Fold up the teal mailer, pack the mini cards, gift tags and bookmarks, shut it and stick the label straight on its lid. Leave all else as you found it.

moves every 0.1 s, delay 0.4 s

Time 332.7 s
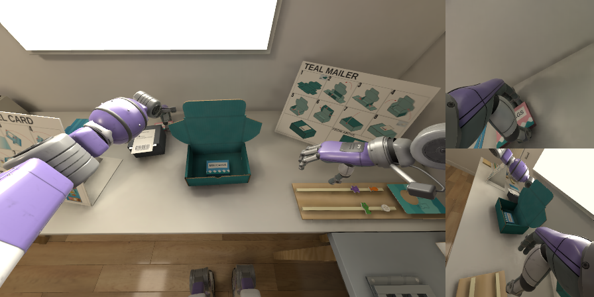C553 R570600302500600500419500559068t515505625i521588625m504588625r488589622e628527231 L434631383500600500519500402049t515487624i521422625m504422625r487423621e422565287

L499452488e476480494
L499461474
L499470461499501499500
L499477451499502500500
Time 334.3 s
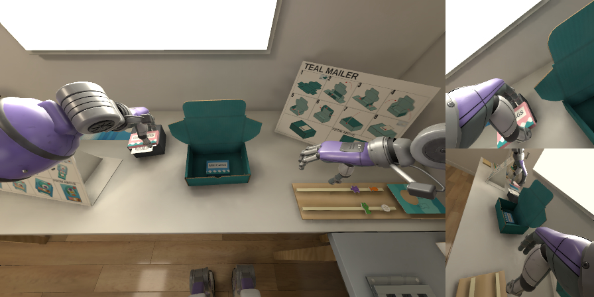C553 R570600302500600500419500559068t515505625i521588625m504588625r488589622e628527231 L443594328500600501514501401049t515486624i521422625m504422625r487423621e386552258

L547513493499502500500
L549515496m500504498r501502501
L549516501499502500500
L549517509e544520530
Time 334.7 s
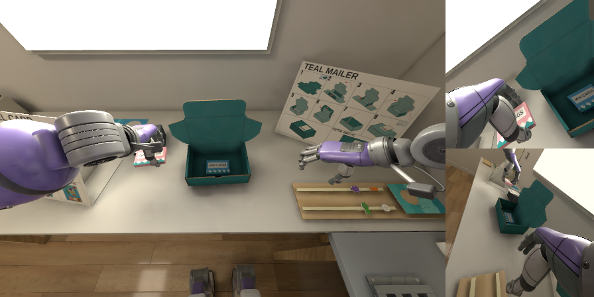C553 R570600302500600500419500559068t515505625i521588625m504588625r488589622e628527231 L454594314500600501512501401049t515486624i521422625m504422625r487423621e388554259

L551517516500502500500e547516528
L551516519e547513524
L548515518500502499500r500503499e544511519
L537512515e534507513
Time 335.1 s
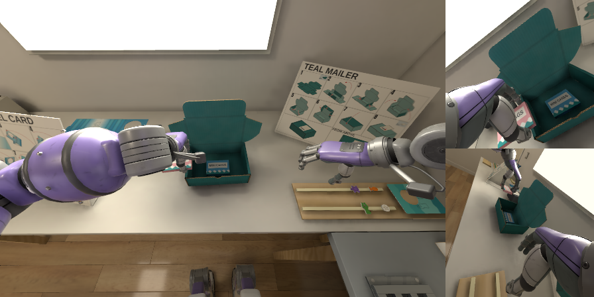C553 R570600302500600500419500559068t515505625i521588625m504588625r488589622e628527231 L474600313500600500510500400049t515486624i521422625m504422625r488423622e403566273

L525509510
L512504506
hold
L500500500
